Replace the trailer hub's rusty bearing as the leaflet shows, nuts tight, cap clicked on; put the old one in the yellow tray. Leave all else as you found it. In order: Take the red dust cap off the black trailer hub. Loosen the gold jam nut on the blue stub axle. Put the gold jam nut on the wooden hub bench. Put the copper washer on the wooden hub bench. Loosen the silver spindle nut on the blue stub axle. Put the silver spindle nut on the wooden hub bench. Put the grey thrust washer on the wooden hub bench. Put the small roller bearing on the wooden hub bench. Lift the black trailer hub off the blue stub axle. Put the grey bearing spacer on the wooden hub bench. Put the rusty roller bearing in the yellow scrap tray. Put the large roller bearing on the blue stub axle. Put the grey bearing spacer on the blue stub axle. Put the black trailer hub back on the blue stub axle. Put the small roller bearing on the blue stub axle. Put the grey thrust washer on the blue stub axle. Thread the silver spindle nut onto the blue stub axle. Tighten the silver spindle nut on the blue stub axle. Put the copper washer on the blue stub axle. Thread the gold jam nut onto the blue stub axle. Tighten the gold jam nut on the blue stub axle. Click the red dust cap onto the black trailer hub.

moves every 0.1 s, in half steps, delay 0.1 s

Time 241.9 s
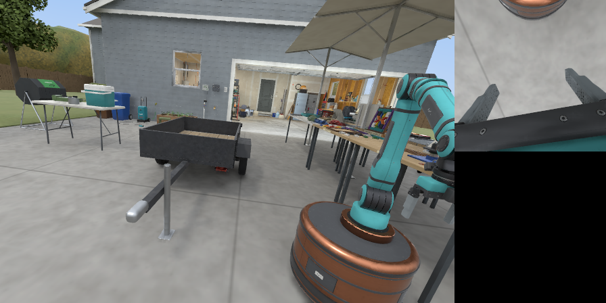C516 R657575376502600506599499487110

R386534596496500502500
R387532595496500502500
R387534595496500502500
R388532594496500502500
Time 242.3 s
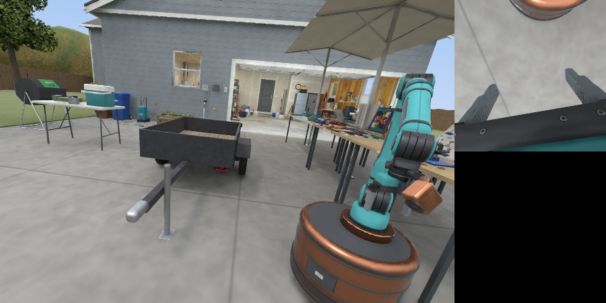C516 R639581391501600504599499487110

R394530588496500502500
R406526580
R426522562498500502500
R448514542498500502500
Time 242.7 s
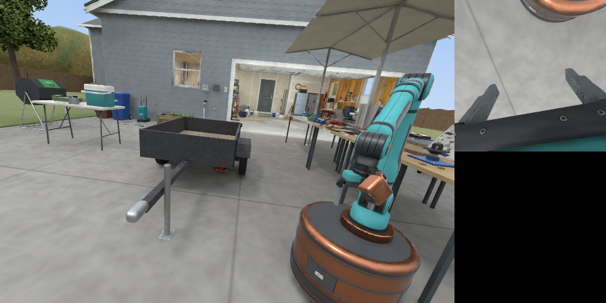C516 R622586405501600501599499487110

R471508524
hold
hold
hold
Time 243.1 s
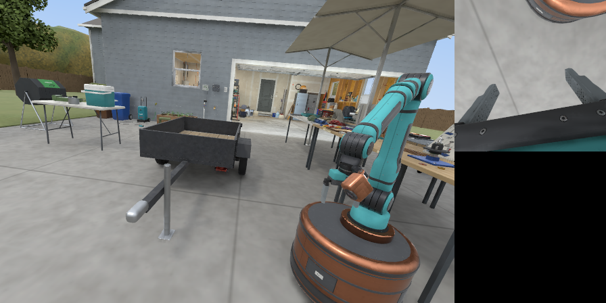C516 R616588410501600500599499487110

hold
hold
hold
R502498500
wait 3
R502498502 B498498500
B495495500
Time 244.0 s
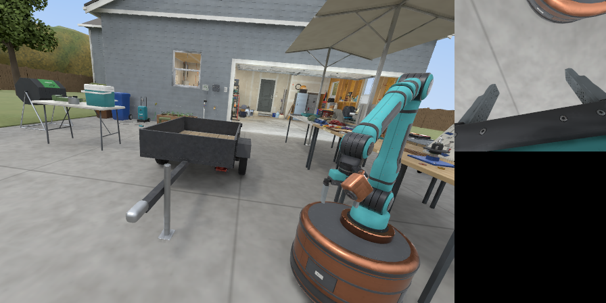C516 R616588410500600500599500487110

B491492500
B489489500
B486487500
B483484500
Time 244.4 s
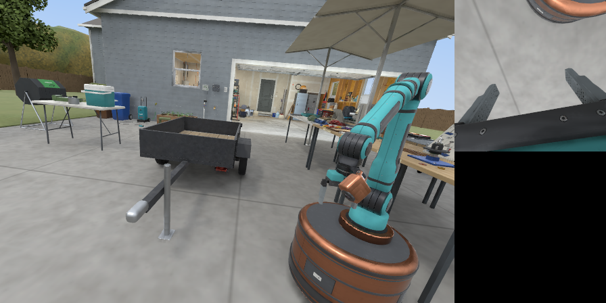C516 R612588407500600500599500487110

B480481500
B478479500
B476477500
B473474501
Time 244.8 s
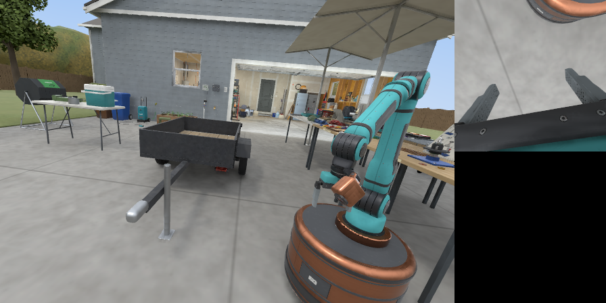C516 R602588401500600500599500487110

B470471501
B467469500
B465467500
B463465500
